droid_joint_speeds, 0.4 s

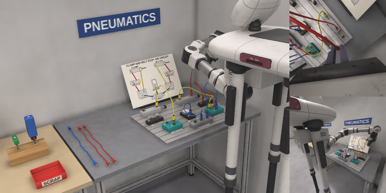R joints -6 107 90 80 88 106 48, 755 -269 234, 18 29 -94, 87 -49 1, 14. Torso joints 677. Base. Camera -708 1072 892, 79 -47 -39, -53 -85 -6

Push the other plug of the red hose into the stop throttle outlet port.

[-0.01, -0.07, 0.45, 0.84, 0.53, -0.10, -0.23, 1.00, -0.003, 0.000, 0.000, 0.000]
